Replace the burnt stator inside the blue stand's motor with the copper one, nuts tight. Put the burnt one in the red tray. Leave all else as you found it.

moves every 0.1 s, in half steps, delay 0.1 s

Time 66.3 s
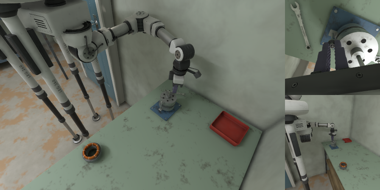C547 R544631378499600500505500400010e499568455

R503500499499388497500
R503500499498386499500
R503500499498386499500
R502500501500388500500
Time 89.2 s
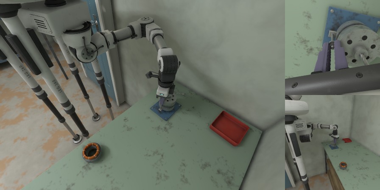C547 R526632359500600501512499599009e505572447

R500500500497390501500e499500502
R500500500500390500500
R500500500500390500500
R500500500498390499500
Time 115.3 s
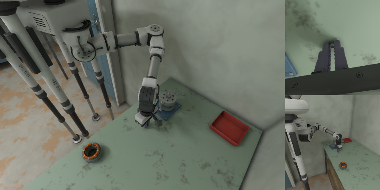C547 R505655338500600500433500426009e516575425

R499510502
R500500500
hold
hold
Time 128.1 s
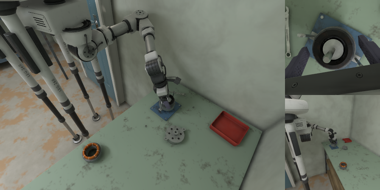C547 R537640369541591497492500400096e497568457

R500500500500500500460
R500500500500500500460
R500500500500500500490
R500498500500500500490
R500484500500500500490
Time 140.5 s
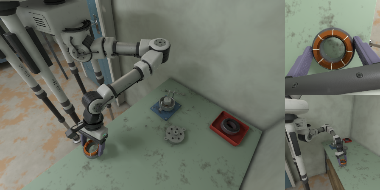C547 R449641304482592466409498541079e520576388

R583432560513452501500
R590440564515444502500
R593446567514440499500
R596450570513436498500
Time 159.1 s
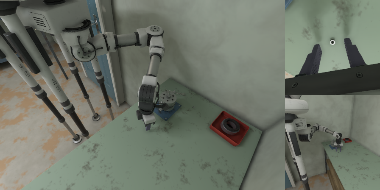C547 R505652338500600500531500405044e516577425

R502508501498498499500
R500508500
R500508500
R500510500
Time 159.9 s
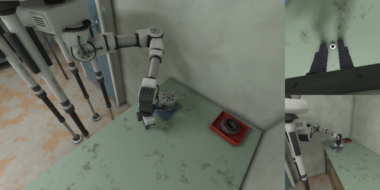C547 R506655338500600500532500405021e516579426

R500500500
hold
hold
hold
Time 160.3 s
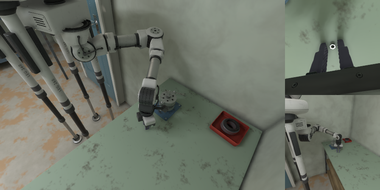C547 R505656338500600500532500405021e516579426

hold
hold
hold
R500498500
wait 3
R501500498502496501487
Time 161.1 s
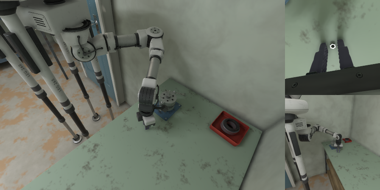C547 R505655338500600500532500405021e516579426

R501500498502492501500
hold
R499500502500498500500
hold
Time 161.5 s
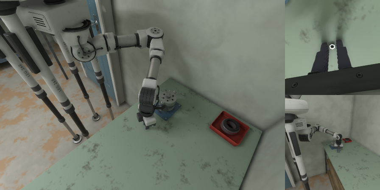C547 R506655338500600500536500407010e516579425

hold
hold
R500498500500500500497
R502488501500498500500
R505474503500494500500
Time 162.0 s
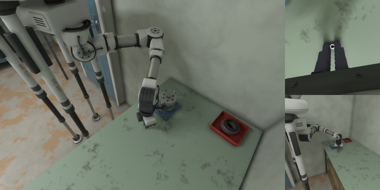C547 R506655338500600500536500407009e516579425

R513454513500482500500
R524436526500470500500
R537426540500456500500
R546424548500444500500
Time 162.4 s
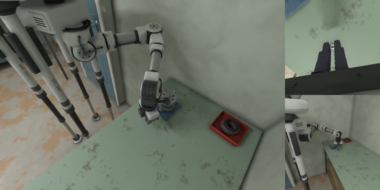C547 R509646341500600500548500412009e514573429

R552426554500440500500
R553432557500444500500
R551450556500452500500
R547470551500464500500
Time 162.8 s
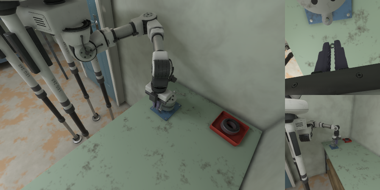C547 R519630352500600500580500440009e508564441

R528496531500480500500
R512516512500492500500
R502516501
hold
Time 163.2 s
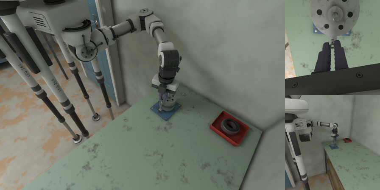C547 R526627359500600500589500455009e504563447

hold
hold
R500502500
R500504500
R500508500500502500500
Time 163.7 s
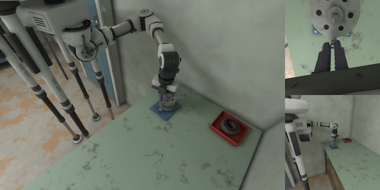C547 R526628359500600500589500455009e504563446

R500510500
R502510501
R500512500
R500496500
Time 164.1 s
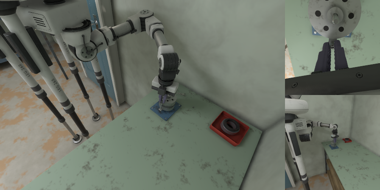C547 R526630359500600500589500454009e505564446

hold
hold
hold
hold
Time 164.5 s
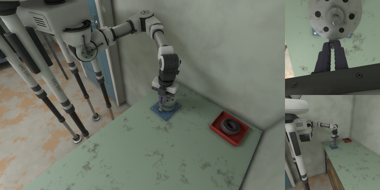C547 R526631359500600500589500454009e505564446

hold
R500504500
R500504500
R500504500
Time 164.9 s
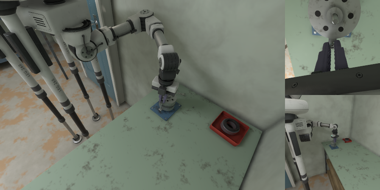C547 R526630359500600500589500454009e505564446

R500504500
R500504500
R500504500
R500506500
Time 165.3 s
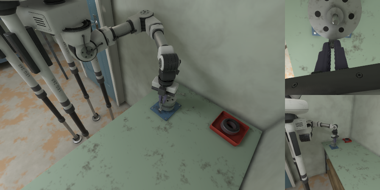C547 R526630359500600500589500454009e505564446

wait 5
R503506499
R501506498
R499504497
hold
R498506499
hold
R497504501
R499504502
hold
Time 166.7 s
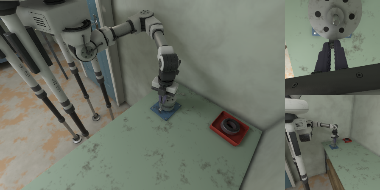C547 R526631359500600500589500454009e505564446

R501506503
hold
R503504502
hold
R504506500
hold
R505504499
R504506498
R505506496
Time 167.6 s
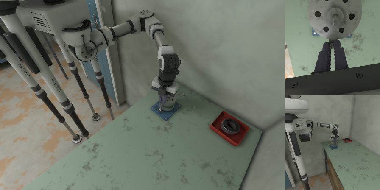C547 R526631359499600500589501454009e505564446

R503504495
hold
R500504496
R499504497
R497504501
hold
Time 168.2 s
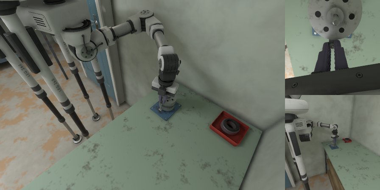C547 R526631359500600500589500454009e505564446

R496506502500500500500
R498504503
hold
R499506502
R498506503
R495504504
R494506506
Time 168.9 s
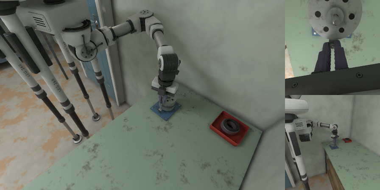C547 R526631359500600500589500454009e504564447

R495506509
R500500500500500500500
hold
hold
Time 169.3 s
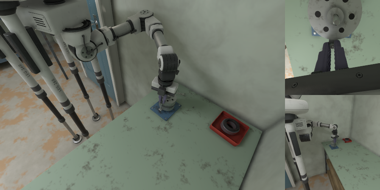C547 R526631359501600500589499454009e504564447

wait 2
R499500502500524500500
R499500502502550501500
R499500502502578501500
R500500500500600500500
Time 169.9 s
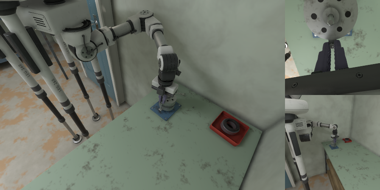C547 R526631359500600500575500433009e505565447

R499500502501608498500
R499500502503610499500e503516499
R499500502502612501500
R499500502500612500500
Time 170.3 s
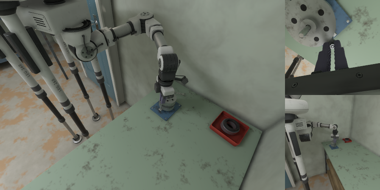C547 R526631359500600500503500400009e505568447

R499500502500610500500
R499500502503610499500
R499500502503610499500e502514501
R499500502502612501500
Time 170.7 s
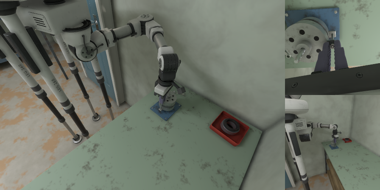C547 R526631359500600499435500424009e505570447

R499500502502612501500
R499500502503610499500
R499500502503610499500
R499500502502612501500e501512503
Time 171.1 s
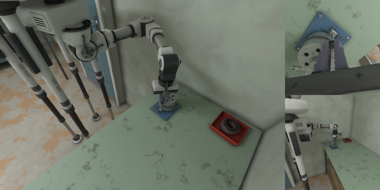C547 R526631359500600500400500497009e505572447

R499500502502612501500
R499500502503610499500
R499500502501610498500
R499500502502610501500e501510498
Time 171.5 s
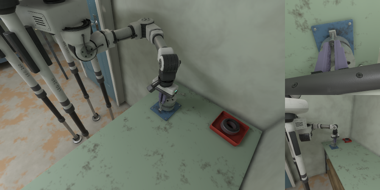C547 R526631359500600500431500573009e506574447

R499500502502610501500
R499500502502612501500
R499500502503612499500
R499500502503610499500
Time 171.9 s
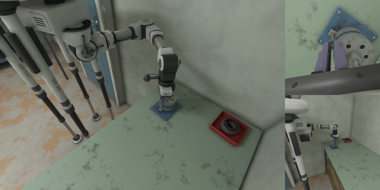C547 R526631359500600500508500600009e506575447

R499500502502610501500e501510498
R500500500502604501500
R500500500500566500500
hold
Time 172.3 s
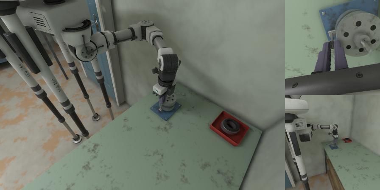C547 R526631359500600500578500563009e506577447

hold
hold
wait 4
R498500499500500500507
R498500499500490500500
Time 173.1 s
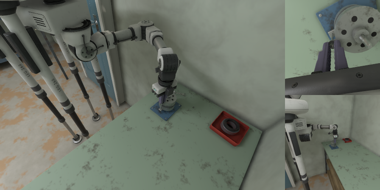C547 R526631359500600500584500555009e505577447

R498500499500448500500
R500500500500406500500
R500500500500386500500
R500500500500380500500
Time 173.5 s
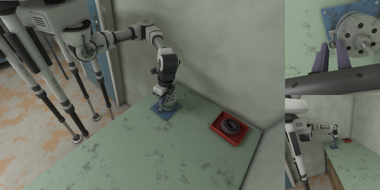C547 R525631359500600500558500581016e506576447

R500500500500380500500e501498498
R500500500499382502500
R500500500497382501500
R500500500498380499500
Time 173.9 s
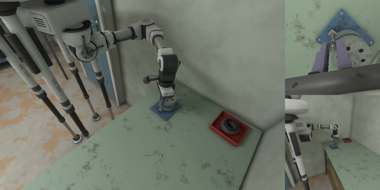C547 R525631359500600501473499596016e506575447

R500500500500380500500
R500500500500382500500
R500500500498382499500e499500502
R500500500498380499500
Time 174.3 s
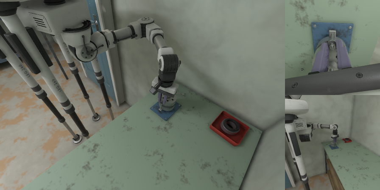C547 R526631359500600501408499539016e506573447

R500500500497380501500
R500500500499382502500
R500500500500382500500
R500500500500380500500
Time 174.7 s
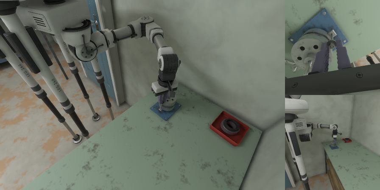C547 R525631359499600500412499452016e505572447

R500500500498380499500
R502500501498382499500
R500500500498382499500
R500500500499380502500
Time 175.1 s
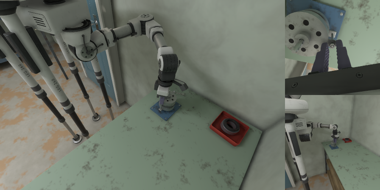C547 R526631359500600500483500401016e505569447

R500500500499380502500e499492502
R500500500500382500500
R500500500500382500500
R500500500498388499500
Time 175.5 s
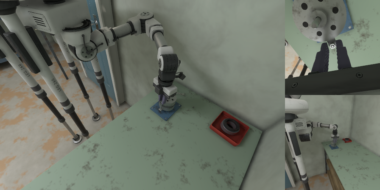C547 R526631359500600500567500425016e505566447

R500500500498430499500
R500500500500476500500
hold
hold
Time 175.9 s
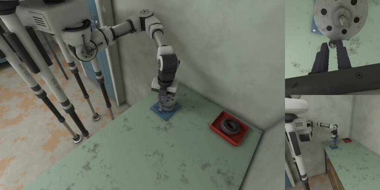C547 R526631359501600500595499470016e504564447

R500500500500502500492
R500500500500510500500
R500500500500546500500
R500500500500586500500e501518503
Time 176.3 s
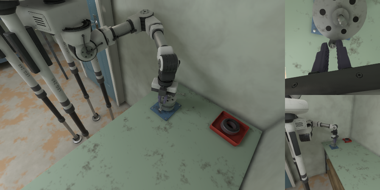C547 R526631359501600500593499463016e505564446

R500500500500606500500
R500500500502610501500
R500500500503610499500
R500500500500610500497e501518503
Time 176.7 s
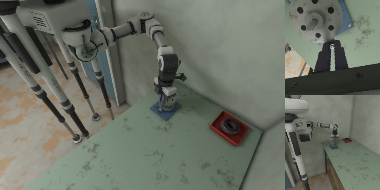C547 R526631359500600500539500408009e505567447

R500500500500610500500
R500500500500610500500
R498500499500610500500
R498500499500610500500
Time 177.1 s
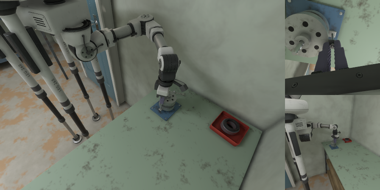C547 R526631359500600500449500414009e505570447

R498500499500610500500
R500500500500610500500e502514497
R500500500501610498500
R498500499501610498500
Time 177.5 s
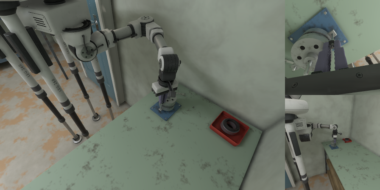C547 R526631359499600500405499469009e505572447

R498500499502610501500
R498500499502610501500e502512501
R498500499500610500500
R498500499500610500500
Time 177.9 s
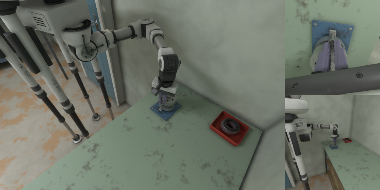C547 R526631359500600500419500558009e506574447

R498500499502610501500
R498500499502610501500e502508497
R498500499500610500500
R498500499500610500500
